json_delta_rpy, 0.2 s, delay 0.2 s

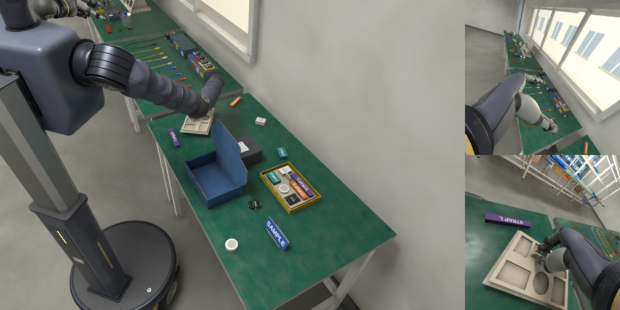R 540 -211 864, 0 5 -100, -16 99 5, 0, tips 15 40 123, 24 53 125, 7 53 125, -10 43 56, -22 42 51. L 513 150 1319, 64 -58 -50, -72 -69 -11, 96, tips 15 12 123, 23 -106 124, 6 -106 125, -10 -40 67, -21 -39 60. Base. Camera -530 -760 1753, 68 22 -69, 32 -95 1

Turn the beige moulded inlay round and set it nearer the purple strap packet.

{"right": {"position": {"x": -0.4, "y": 0.0, "z": -10.8}}}
